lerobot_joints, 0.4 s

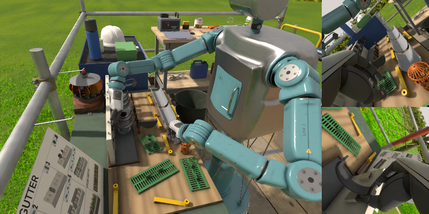R joints 71 7 -49 52 70 -67 -67, 637 -23 933, 31 -1 -95, 1 100 -1, 6, tips 15 31 124, 15 61 125, 7 45 63. L joints 36 51 -44 118 83 -53 -35, 400 117 903, 6 -25 -97, -23 94 -26, 17, tips 15 -30 125, 23 -63 125, 6 -63 125. Torso joints 312. Base. Camera 615 650 1456, -23 -79 -57, -97 25 4
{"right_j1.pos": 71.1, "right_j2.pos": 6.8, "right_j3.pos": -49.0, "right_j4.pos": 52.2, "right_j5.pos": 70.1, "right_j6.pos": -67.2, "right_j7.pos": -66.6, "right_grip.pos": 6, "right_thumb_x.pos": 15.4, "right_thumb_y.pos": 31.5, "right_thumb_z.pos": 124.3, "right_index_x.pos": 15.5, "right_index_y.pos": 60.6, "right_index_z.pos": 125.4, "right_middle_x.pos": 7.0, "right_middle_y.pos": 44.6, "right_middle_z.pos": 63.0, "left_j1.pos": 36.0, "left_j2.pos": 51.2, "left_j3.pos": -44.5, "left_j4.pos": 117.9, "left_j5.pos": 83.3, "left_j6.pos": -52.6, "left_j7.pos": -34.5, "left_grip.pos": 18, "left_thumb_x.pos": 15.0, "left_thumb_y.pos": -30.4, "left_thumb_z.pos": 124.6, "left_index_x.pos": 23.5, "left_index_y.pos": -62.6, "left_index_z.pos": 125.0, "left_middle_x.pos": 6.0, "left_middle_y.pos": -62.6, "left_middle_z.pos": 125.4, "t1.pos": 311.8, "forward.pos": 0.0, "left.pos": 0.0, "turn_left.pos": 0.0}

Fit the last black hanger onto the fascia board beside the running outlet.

{"right_j1.pos": 70.3, "right_j2.pos": 6.4, "right_j3.pos": -49.0, "right_j4.pos": 51.2, "right_j5.pos": 70.0, "right_j6.pos": -66.2, "right_j7.pos": -67.7, "right_grip.pos": 0, "right_thumb_x.pos": 17.3, "right_thumb_y.pos": 50.1, "right_thumb_z.pos": 118.2, "right_index_x.pos": 18.5, "right_index_y.pos": 42.8, "right_index_z.pos": 119.4, "right_middle_x.pos": 6.9, "right_middle_y.pos": 44.6, "right_middle_z.pos": 62.9, "left_j1.pos": 36.0, "left_j2.pos": 51.2, "left_j3.pos": -44.5, "left_j4.pos": 117.9, "left_j5.pos": 83.3, "left_j6.pos": -52.6, "left_j7.pos": -34.5, "left_grip.pos": 17, "left_thumb_x.pos": 15.2, "left_thumb_y.pos": -31.1, "left_thumb_z.pos": 124.3, "left_index_x.pos": 23.5, "left_index_y.pos": -61.8, "left_index_z.pos": 125.3, "left_middle_x.pos": 6.0, "left_middle_y.pos": -62.8, "left_middle_z.pos": 124.7, "t1.pos": 311.8, "forward.pos": 0.0, "left.pos": 0.0, "turn_left.pos": 0.0}
